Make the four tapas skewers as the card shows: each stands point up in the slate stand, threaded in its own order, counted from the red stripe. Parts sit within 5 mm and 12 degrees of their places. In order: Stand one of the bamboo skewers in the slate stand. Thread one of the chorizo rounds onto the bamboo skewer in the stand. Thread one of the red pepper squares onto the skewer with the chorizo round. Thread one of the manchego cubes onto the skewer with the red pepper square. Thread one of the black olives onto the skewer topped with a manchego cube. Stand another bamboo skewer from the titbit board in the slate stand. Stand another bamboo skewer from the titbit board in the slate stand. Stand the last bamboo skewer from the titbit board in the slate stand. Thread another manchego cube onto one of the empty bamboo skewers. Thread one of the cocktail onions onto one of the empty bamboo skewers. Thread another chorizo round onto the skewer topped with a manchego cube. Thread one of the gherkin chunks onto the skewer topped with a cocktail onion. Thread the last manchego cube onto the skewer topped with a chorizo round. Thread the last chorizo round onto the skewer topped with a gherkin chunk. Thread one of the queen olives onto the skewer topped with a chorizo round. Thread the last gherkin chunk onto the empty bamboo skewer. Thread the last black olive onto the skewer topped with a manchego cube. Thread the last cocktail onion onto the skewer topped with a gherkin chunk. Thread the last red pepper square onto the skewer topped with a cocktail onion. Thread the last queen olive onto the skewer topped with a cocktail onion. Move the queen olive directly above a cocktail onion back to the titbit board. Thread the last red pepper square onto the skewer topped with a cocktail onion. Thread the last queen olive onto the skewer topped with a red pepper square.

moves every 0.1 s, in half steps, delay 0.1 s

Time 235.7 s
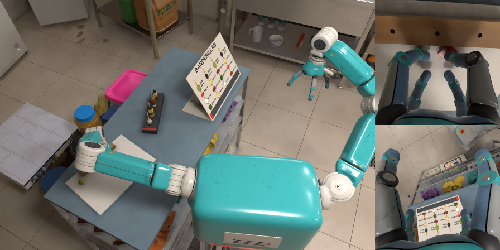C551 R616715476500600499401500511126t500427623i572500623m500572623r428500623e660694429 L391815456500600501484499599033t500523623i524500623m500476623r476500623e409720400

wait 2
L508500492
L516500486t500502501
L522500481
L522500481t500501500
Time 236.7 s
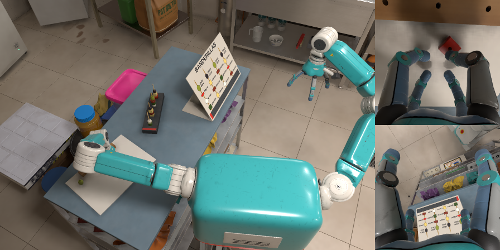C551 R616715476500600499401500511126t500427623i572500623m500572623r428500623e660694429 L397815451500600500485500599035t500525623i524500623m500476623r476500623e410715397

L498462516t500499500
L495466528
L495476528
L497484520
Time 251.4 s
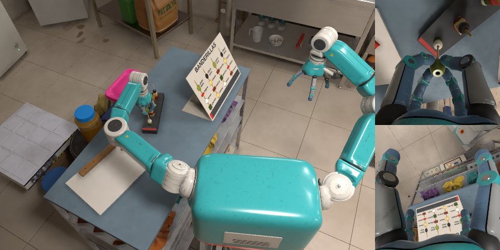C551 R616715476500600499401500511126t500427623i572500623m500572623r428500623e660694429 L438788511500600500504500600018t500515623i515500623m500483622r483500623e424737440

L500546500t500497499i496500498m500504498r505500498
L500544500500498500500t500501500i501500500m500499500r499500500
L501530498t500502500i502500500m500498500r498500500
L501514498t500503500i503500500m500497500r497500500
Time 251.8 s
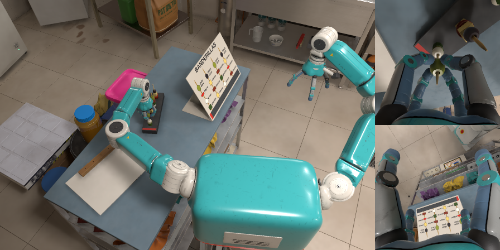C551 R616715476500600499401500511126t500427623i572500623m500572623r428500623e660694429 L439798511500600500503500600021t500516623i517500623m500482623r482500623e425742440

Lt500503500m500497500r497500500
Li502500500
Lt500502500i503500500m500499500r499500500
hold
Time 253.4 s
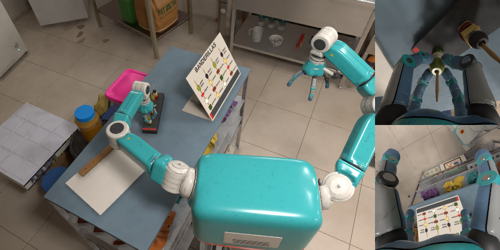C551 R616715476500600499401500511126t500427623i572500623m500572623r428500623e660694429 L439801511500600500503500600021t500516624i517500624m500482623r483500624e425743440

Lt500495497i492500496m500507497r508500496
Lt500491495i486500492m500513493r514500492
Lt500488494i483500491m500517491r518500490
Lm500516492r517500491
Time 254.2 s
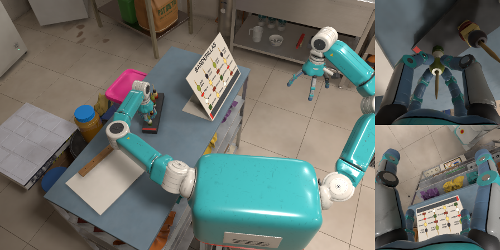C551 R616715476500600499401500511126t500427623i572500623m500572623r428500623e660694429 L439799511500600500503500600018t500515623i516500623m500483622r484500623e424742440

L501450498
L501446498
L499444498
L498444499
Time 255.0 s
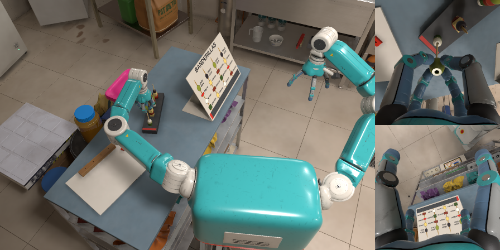C551 R616715476500600499401500511126t500427623i572500623m500572623r428500623e660694429 L439780511500600500503500600018t500515623i516500623m500483622r484500623e425734440

hold
hold
L493494480
L486492459
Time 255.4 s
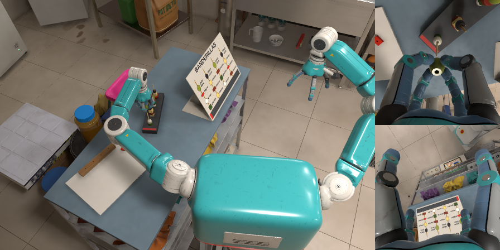C551 R616715476500600499401500511126t500427623i572500623m500572623r428500623e660694429 L438779510500600500503500600018t500515623i516500623m500483622r484500623e424734439

L475504436
L469520420
L469534413
L471542414
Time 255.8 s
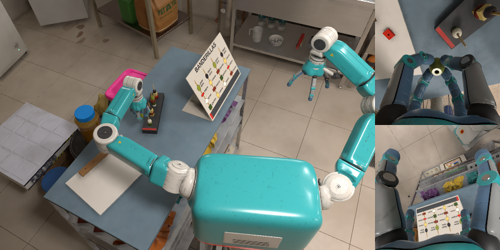C551 R616715476500600499401500511126t500427623i572500623m500572623r428500623e660694429 L432785492500600500503500600018t500515623i516500623m500483622r484500623e415730424

L470546416
L468548415
L468550415
L470550418
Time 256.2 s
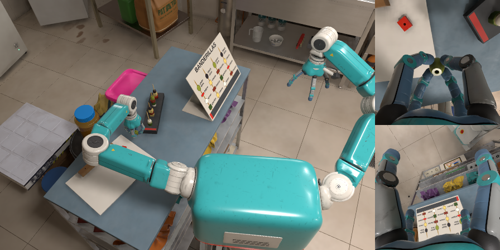C551 R616715476500600499401500511126t500427623i572500623m500572623r428500623e660694429 L426795476500600500503500600018t500515623i516500623m500483622r484500623e410723407

L472554425
L476556432
L482556450
L488552468
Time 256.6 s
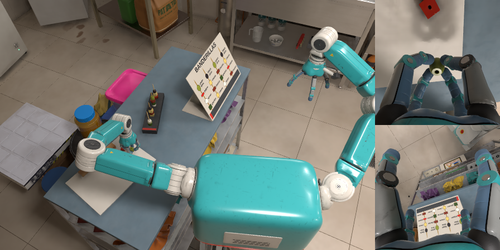C551 R616715476500600499401500511126t500427623i572500623m500572623r428500623e660694429 L421807462500600500504500600018t500515623i516500623m500483622r484500623e410717400

L494540484
L497526495
L500516500
L500512500
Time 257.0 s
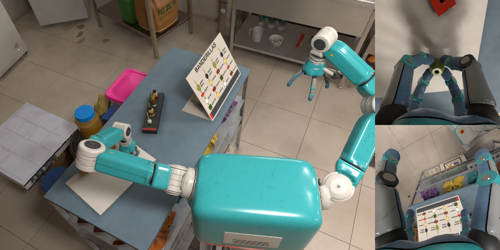C551 R616715476500600499401500511126t500427623i572500623m500572623r428500623e660694429 L420814460501600500504500600018t500515623i516500623m500483622r484500623e410720401

hold
L501498498
L501496498
hold
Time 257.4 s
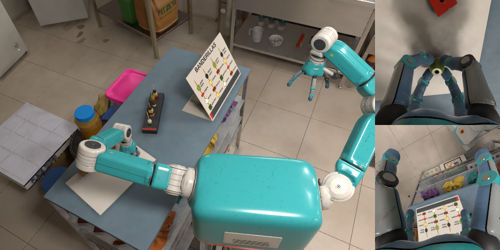C551 R616715476500600499401500511126t500427623i572500623m500572623r428500623e660694429 L420815460500600500504500600018t500515623i516500623m500483622r484500623e410720401

Lt500492496i488500494m500511494r513500493
Lt500497499i496500498m500504498r504500498
Lt500501500i501500500m500499500r499500500
Lt500502500i502500500m500498500r498500500
Lt500503500i503500500m500497500r497500500
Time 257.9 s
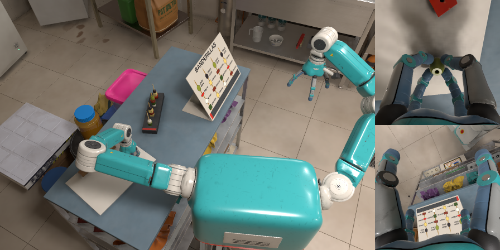C551 R616715476500600499401500511126t500427623i572500623m500572623r428500623e660694429 L420815460500600500504500600022t500517623i518500623m500482623r483500623e410720401

Lt500504500i504500500m500496500r496500500
Lt500506500i506500500m500494500r494500500
Lt500505500m500496500
Lm500498501
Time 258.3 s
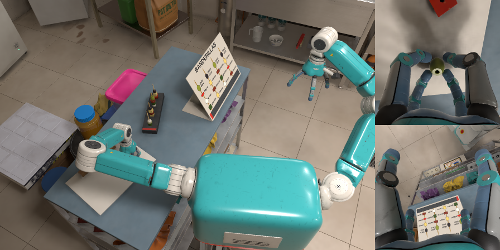C551 R616715476500600499401500511126t500427623i572500623m500572623r428500623e660694429 L420815460500600500504500600034t500523623i524500623m500476623r477500623e410720401

Lt500502500
hold
L501486498
L500472500
L498458501500504500500
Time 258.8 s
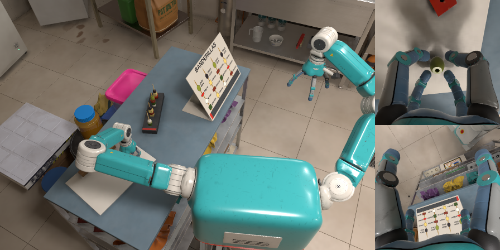C551 R616715476500600499401500511126t500427623i572500623m500572623r428500623e660694429 L420813460500600500504500600035t500524623i524500623m500476623r476500623e410719401

L495452503500510500500
L485462517500522500500
L475480533502530501500
L467494539500532500500
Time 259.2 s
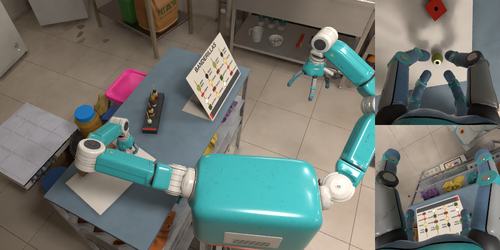C551 R616715476500600499401500511126t500427623i572500623m500572623r428500623e660694429 L417806464500600500518500598035t500524623i524500623m500476623r476500623e410718401

L465500538500534500500
L469502539502534501500
L470502538502532501500
L476502529500524500500
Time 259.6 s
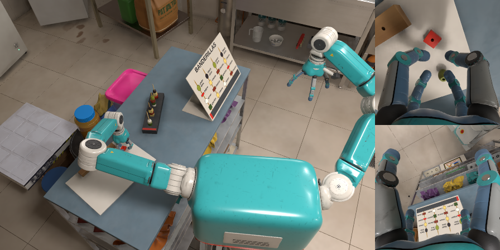C551 R616715476500600499401500511126t500427623i572500623m500572623r428500623e660694429 L409807473501600500544500590035t500524623i524500623m500476623r476500623e409725406

L483500518499516502500
L492498508501510502500e502500509
L498496501
hold
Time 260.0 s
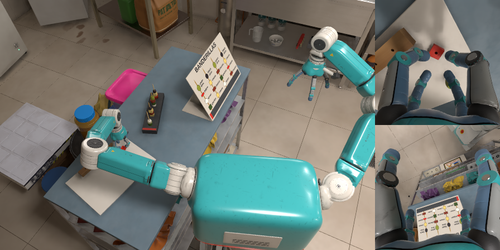C551 R616714476500600499401500511126t500427623i572500623m500572623r428500623e660694429 L408807475500600500549500587035t500524623i524500623m500476623r476500623e410726408

hold
L496514501
L493530502
L496538501
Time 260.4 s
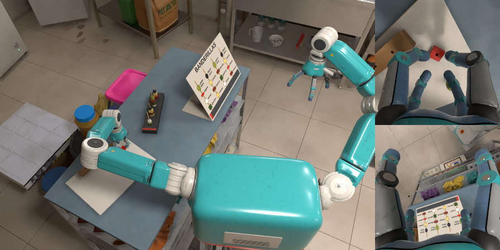C551 R616715476500600499401500511126t500427623i572500623m500572623r428500623e660694429 L407812476500600500549500587035t500524623i524500623m500476623r476500623e410728409

L498536499t500496500i496500500m500505500r504500500
L500526500t500495500m500506500r505500500
L501516498t500495500i495500500m500506500r505500500
L501506498t500495500i495500500m500506500r505500500
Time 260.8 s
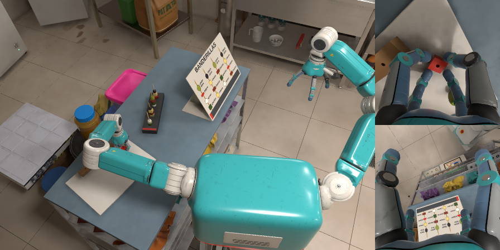C551 R616715476500600499401500511126t500427623i572500623m500572623r428500623e660694429 L407817476500600500549500587026t500520623i521500623m500481623r480500623e409732411

Lt500495500i495500500m500505500r505500500
Lt500499500i495500500m500503500r506500500
Lt500501500i495500500m500500499r501500500
L502498501t500495498i494500498m500507497r507500497
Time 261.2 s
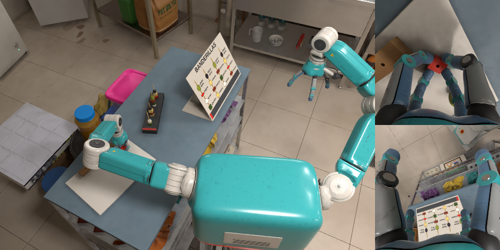C551 R616715476500600499401500511126t500427623i572500623m500572623r428500623e660694429 L407817476500600500549500587023t500519624i518500624m500483624r483500624e409732411

L500480500t500489496i489500494m500513494r512500494
L500456500t500486494i484500491m500518491r518500491
L502438501500502500500r518500491
L507434504500506500500r517500491
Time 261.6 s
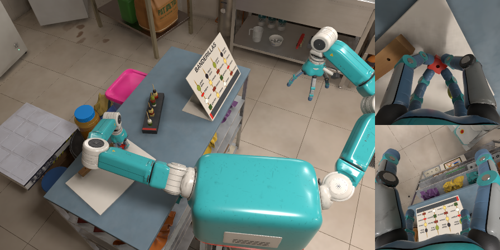C551 R616715476500600499401500511126t500427623i572500623m500572623r428500623e660694429 L407810476500600500549500587019t500517623i516500623m500484623r484500623e410728409

L512440509500518500500t500488494
L516450517500530500500
L521458522500536500500
L524464527500538500500
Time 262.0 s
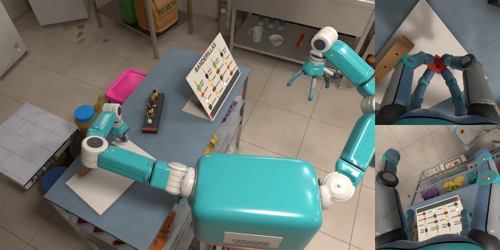C551 R616715476500600499401500511126t500427623i572500623m500572623r428500623e660694429 L411798480500600500568500574019t500517623i516500623m500484623r484500623e410726410

L527468530500538500500
L529470530500536500500
L529470530500536500500
L527470530500536500500
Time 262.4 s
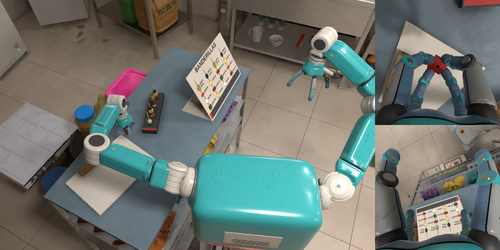C551 R616715476500600499401500511126t500427623i572500623m500572623r428500623e660694429 L417793487500600500585500552019t500517623i516500623m500484623r484500623e411728415

L529470530500536500500
L529470530502536501500
L529470530502536501500
L530470528500536500500
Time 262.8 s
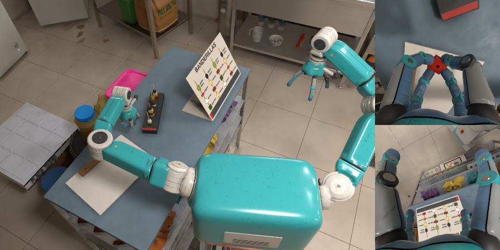C551 R616715476500600499401500511126t500427623i572500623m500572623r428500623e660694429 L422788493500600500595500531019t500517623i516500623m500484623r484500623e413731421

L529470530500536500500
L529470530500536500500
L529470530502536501500
L529470530502536501500
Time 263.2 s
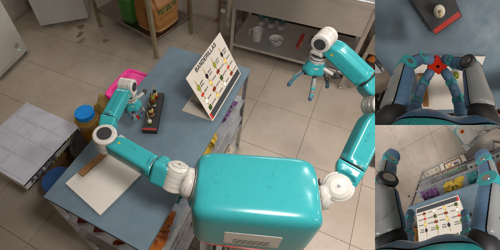C551 R616715476500600499401500511126t500427623i572500623m500572623r428500623e660694429 L430781501500600500600500501019t500517623i516500623m500484623r484500623e417732429

L527470530500536500500
L527470530500536500500
L528470528500534500500
L526474525502528501500
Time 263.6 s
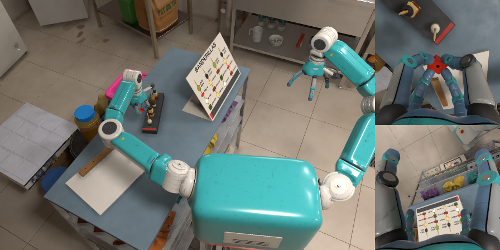C551 R616715476500600499401500511126t500427623i572500623m500572623r428500623e660694429 L436776508500600500597500475019t500517623i516500623m500484623r484500623e422733437

L520480520502516501500
L512484511
L505490503
hold
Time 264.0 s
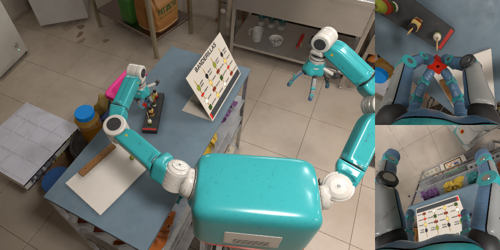C551 R616715476500600499401500511126t500427623i572500623m500572623r428500623e660694429 L438773510500600500596500470019t500517623i516500623m500484623r484500623e425732440

L499496498500500500500
hold
L501500498
L500512500
L500526500
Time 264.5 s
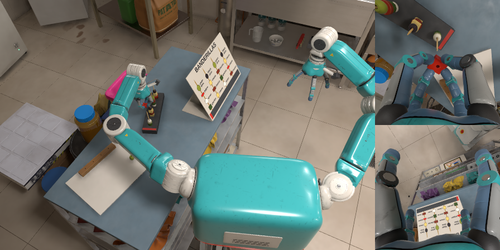C551 R616715476500600499401500511126t500427623i572500623m500572623r428500623e660694429 L438776510500600500596500470019t500517623i516500623m500484623r484500623e425733440

L500536500
L500540500
L500534500
L501524498
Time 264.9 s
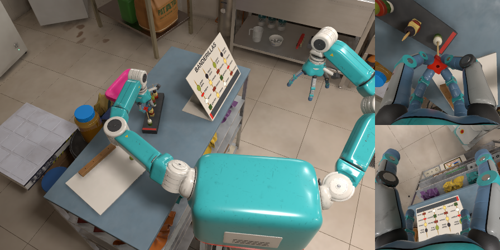C551 R616715476500600499401500511126t500427623i572500623m500572623r428500623e660694429 L438784511500600500596500470019t500517623i516500623m500484623r484500623e424736440

L501520498
L502522499
L502530499
L502536501
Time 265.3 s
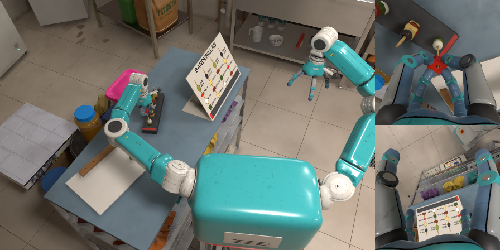C551 R616715476500600499401500511126t500427623i572500623m500572623r428500623e660694429 L438789511500600500596500470019t500517623i516500623m500484623r484500623e424739440

L500536500m499516492
L501536498t500491496i488500494m500512495r513500494e500512500
L502536499t500497498i496500498m500504498r504500498e501510502
L502534501t500501500i501500500m500499500r499500500
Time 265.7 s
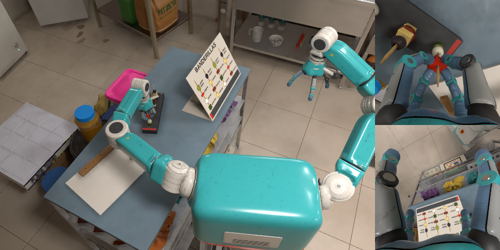C551 R616715476500600499401500511126t500427623i572500623m500572623r428500623e660694429 L439799511500600500595500470021t500517623i517500623m500483623r483500623e425742440

L500524500t500502500i502500500m500498500r498500500
L501512498t500503500i503500500m500497500r497500500
Lt500504500i504500500m500496500r496500500
Lt500505500i505500500m500495500r495500500
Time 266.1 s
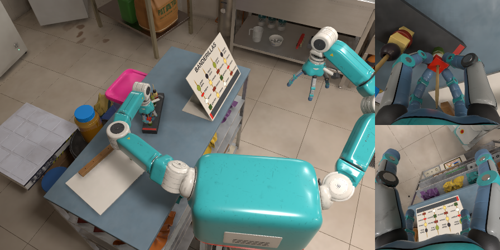C551 R616715476500600499401500511126t500427623i572500623m500572623r428500623e660694429 L439802511500600500595500470027t500521624i520500623m500481623r480500624e425743440

hold
Lm500497500
L498492499
L499476498
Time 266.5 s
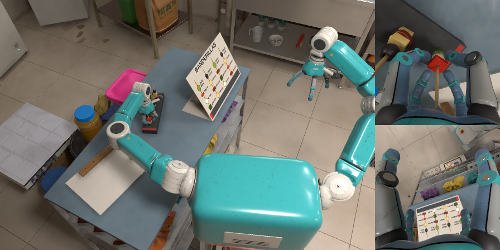C551 R616715476500600499401500511126t500427623i572500623m500572623r428500623e660694429 L439802511500600500595500470034t500524624i523500623m500477623r476500624e425743440

L501452498
L501424498
L500406494
L492412475
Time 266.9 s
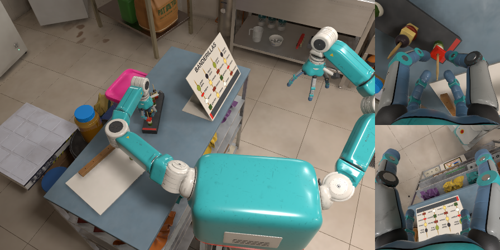C551 R616715476500600499401500511126t500427623i572500623m500572623r428500623e660694429 L439788511500600501596500470035t500524624i524500623m500476623r476500624e424737440

L482434452
L474474427
L468510409
L464528402
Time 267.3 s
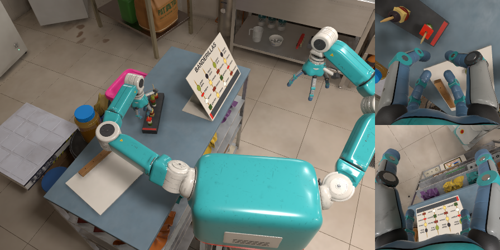C551 R616715476500600499401500511126t500427623i572500623m500572623r428500623e660694429 L434782497500600501596500470035t500524624i524500623m500476623r476500624e416731426

L463532404
L465534404
L467536405
L468538409
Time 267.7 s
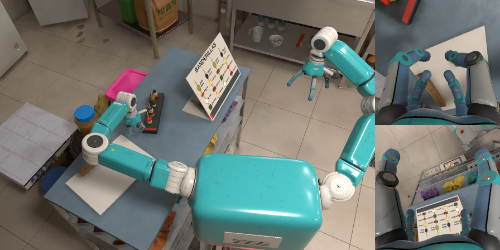C551 R616715476500600499401500511126t500427623i572500623m500572623r428500623e660694429 L426790476500600501595500470035t500524624i524500623m500476623r476500624e410721407

L470538416
L474540433
L482540452
L489532470500498500500
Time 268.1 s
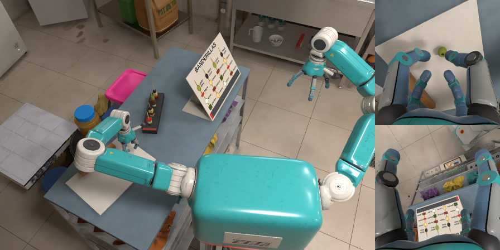C551 R616715476500600499401500511126t500427623i572500623m500572623r428500623e660694429 L421799462500600500595500470035t500524624i524500623m500476623r476500624e411713397

L495522486
L499510496
hold
hold
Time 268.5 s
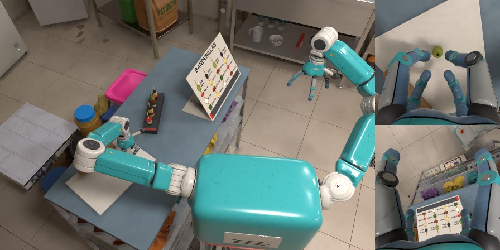C551 R616715476500600499401500511126t500427623i572500623m500572623r428500623e660694429 L420803460500600501596500471035t500524624i524500623m500476623r476500624e411713397

hold
L499518498
L499538498
L499548498
L500544500t500495500i496500500m500505500r505500500
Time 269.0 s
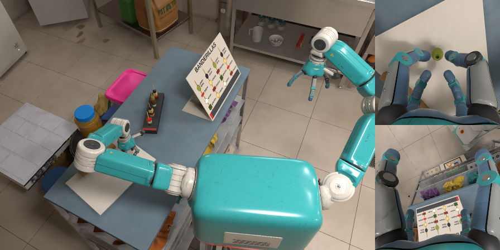C551 R616715476500600499401500511126t500427623i572500623m500572623r428500623e660694429 L420808460500600500596500471035t500524624i524500623m500476623r476500624e410717399

L501532498t500494500i495500500r506500500
L501518498500500500500t500494500i495500500m500506500r506500500
L501508498t500494500i495500500m500506500r506500500
Lt500494500i495500500m500506500r506500500
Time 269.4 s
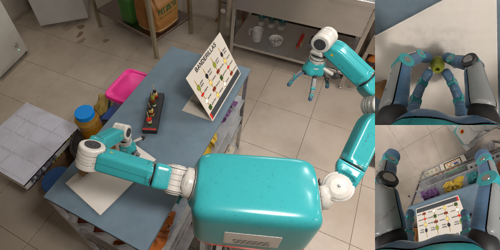C551 R616715476500600499401500511126t500427623i572500623m500572623r428500623e660694429 L420815460500600500596500471024t500518624i519500623m500481623r481500624e410720401

Lt500498500i495500500m500501500r507500500
Lt500496498i496500498m500505497r505500497
L500494500t500492496i490500495m500512494r511500494
L500474500t500488493i484500491m500518491r517500490
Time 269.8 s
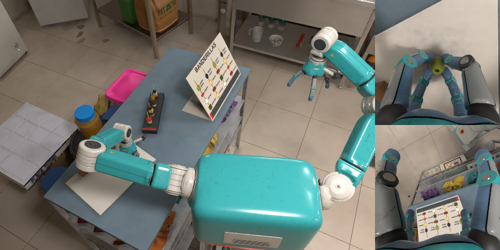C551 R616715476500600499401500511126t500427623i572500623m500572623r428500623e660694429 L420815460500600500596500471020t500516624i517500624m500483624r484500624e410720401

L501450502t500487493i483500491m500518491r518500490
L508426519
L514414541t500488494
L524422566
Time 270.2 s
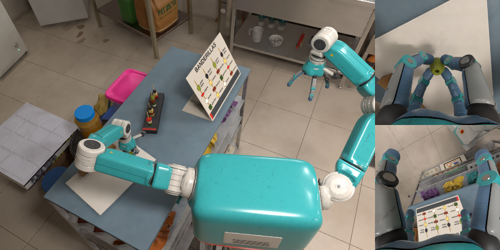C551 R616714476500600499401500511126t500427623i572500623m500572623r428500623e660694429 L421801464500600501596500471018t500515623i516500623m500484623r485500623e411716400

L532436583r517500491
L534442592e503550569
L534444593e512546580
L534444593500502500500
